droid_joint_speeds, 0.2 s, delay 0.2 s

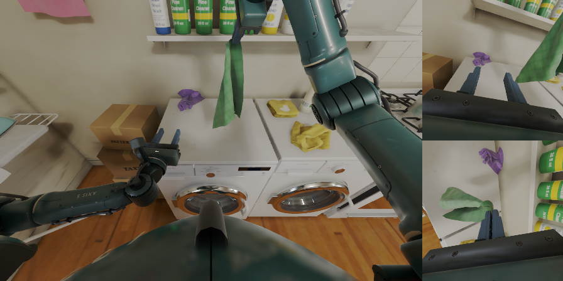R joints 89 8 -38 79 39 -109 -56, 601 -73 1284, 66 10 -75, 74 10 66, 2. L joints 40 50 -77 133 -39 -73 89, 473 143 1034, 100 -10 -1, -10 -100 1, 48. Torso joints 428. Base. Head 0 45. Camera 111 0 1358, 71 0 -71, 0 -100 0

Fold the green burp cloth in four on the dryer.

[0.00, 0.00, 0.00, 0.00, 0.00, 0.00, 0.00, 1.00, 0.00, 0.00, 0.00, 0.00, 0.00, 0.00, 0.00, 0.56, 0.000, 0.000, 0.000, 0.00, 0.00, 0.00]
